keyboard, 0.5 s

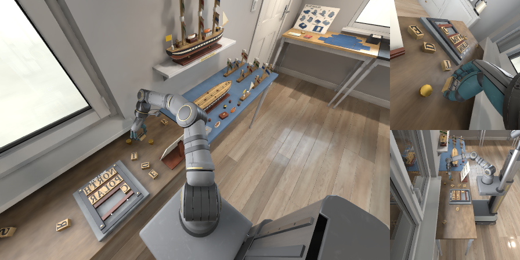R -286 619 486, 0 100 1, -60 1 -80, 34, tips 12 16 104, 17 61 105, 3 63 105. Base. Head -48 50. Camera 697, 0 76 65, 100 0 0

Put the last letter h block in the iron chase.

> a14 s123 q38 x15 thumb 0 -2 1 index 0 1 1 middle 0 1 0
